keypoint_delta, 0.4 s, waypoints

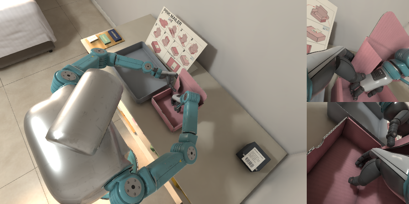R 228 943 447, 8 97 -22, -34 24 91, 47, tips 15 15 125, 21 76 125, 4 79 125. L 225 836 527, 51 31 -80, -84 1 -54, 23, tips 14 -22 125, 21 -61 126, 4 -60 126. Base. Camera 1767, 8 89 45, 100 -9 0

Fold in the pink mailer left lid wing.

R501510500505495489500502504t500500500i498514501m500504502 L505501500519500512480500487t504466488i499521491m501510494 B500500500
